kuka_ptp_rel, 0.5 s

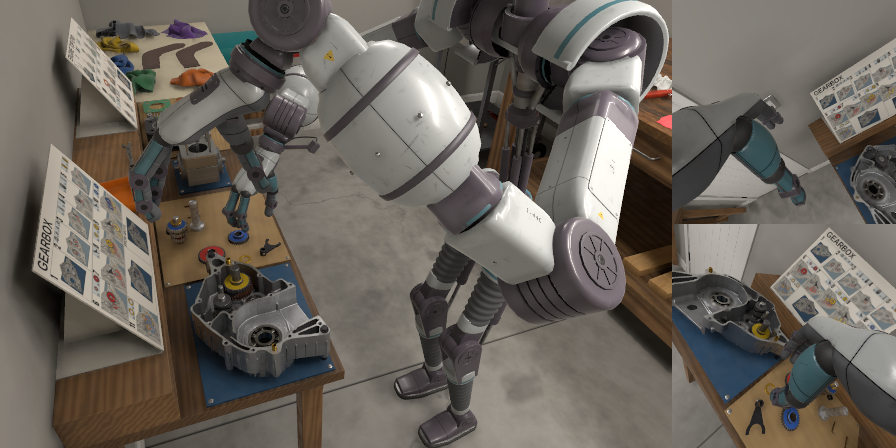R joints 51 48 -61 119 38 -67 38, 595 -110 152, 2 -2 -100, 90 44 1, 60, tips 21 19 154, 30 98 155, 6 100 155. L joints 75 46 -36 100 54 -100 33, 730 302 520, 0 0 -100, -100 0 0, 119, tips 22 14 152, 30 -130 154, 6 -130 154. Torso joints 568. Base. Camera 773 870 895, -29 -74 -61, -94 35 3

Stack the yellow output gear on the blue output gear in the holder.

R: PTP_REL {A1 6.98, A2 -2.43, A3 -4.33, A4 -6.11, A5 14.79, A6 3.98, A7 -22.48}
R: GRIP(54.1)
R: SET_thumb({thumb_x 0.1, thumb_y 3.7, thumb_z -1.0})
R: SET_index({index_x 0.0, index_y -4.0, index_z -0.5})
R: SET_middle({middle_x 0.1, middle_y -3.5, middle_z -0.4})
L: PTP_REL {A1 0.02, A2 -0.02, A3 -0.01, A4 -0.06, A5 -0.01, A6 0.01, A7 -0.03}
